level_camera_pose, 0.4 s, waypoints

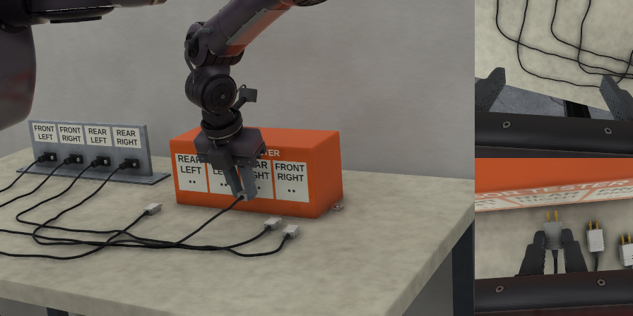R -30 435 1315, 17 94 30, 86 0 -51, 19. L -476 191 1448, 0 100 0, 95 0 -31, 110. Camera 496, -3 27 96, 100 10 0
R493609579517594530586500449019 L381548612500600500595500469110

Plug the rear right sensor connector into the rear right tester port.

R493609580517594530587500450000
